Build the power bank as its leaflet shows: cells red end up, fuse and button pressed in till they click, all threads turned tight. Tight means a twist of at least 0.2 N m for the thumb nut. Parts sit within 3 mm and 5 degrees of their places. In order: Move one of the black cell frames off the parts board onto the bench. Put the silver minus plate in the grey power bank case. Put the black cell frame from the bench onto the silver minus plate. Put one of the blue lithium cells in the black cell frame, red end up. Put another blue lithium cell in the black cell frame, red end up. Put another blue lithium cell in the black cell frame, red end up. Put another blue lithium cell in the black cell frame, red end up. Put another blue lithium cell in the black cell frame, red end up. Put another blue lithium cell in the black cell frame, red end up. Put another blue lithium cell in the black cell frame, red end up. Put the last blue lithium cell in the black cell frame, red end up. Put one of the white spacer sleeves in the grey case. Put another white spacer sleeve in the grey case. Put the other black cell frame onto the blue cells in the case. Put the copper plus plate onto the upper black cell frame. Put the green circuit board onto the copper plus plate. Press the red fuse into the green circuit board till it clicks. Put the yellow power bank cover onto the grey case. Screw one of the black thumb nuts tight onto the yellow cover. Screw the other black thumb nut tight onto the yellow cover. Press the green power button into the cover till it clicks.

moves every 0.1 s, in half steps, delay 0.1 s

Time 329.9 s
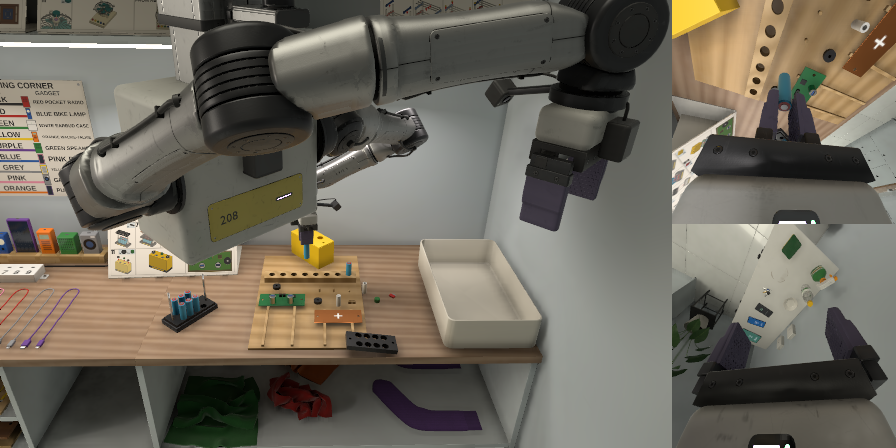C528 R561562370500600500570500571094e481532366 L477696581500600500529500404016e546610577

L399488457500474500500
L399488457500476500500
L399488457500476500500
L398490458500474500500
L398488458500474500500e408548500
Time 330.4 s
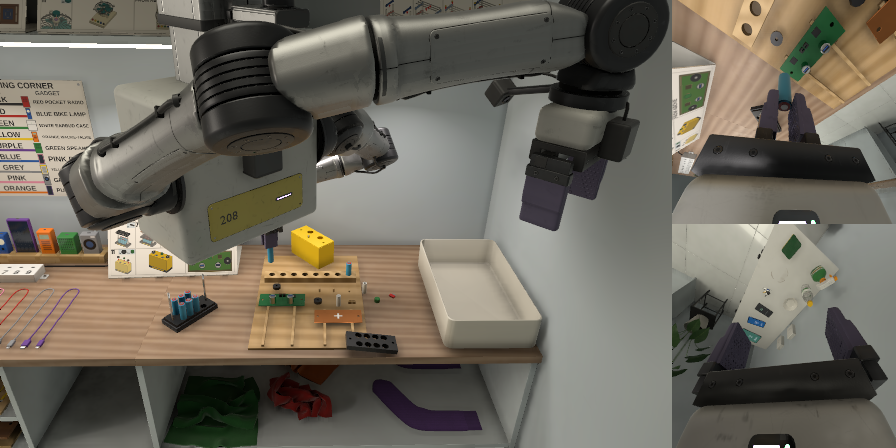C528 R561562370500600500570500571094e481532366 L453693571500600500548500412016e530621580

L398488458500474500500
L399492455498474501500
L398496458500474500500
L398502458500476500500
L402510458501476502500
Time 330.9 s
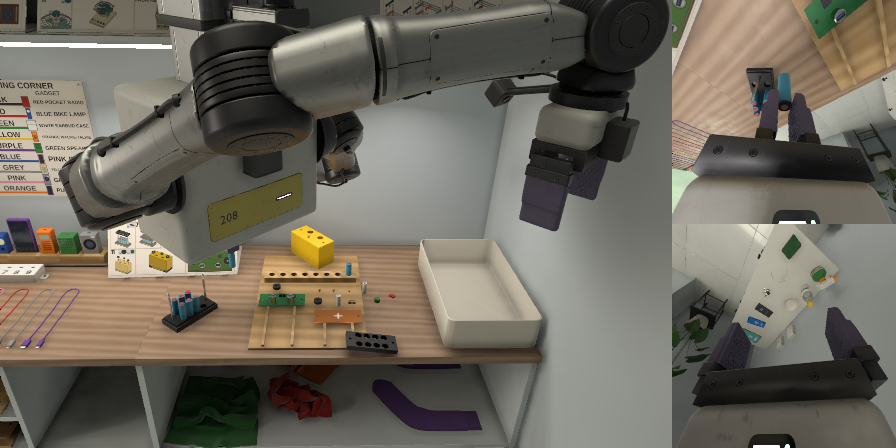C528 R561562370500600500570500571094e481532366 L423691559500600500569500428016e499632579

L414528463501478502500e414528472
L431548470500482500500
L460566482500490500500
L486574494
L503576501
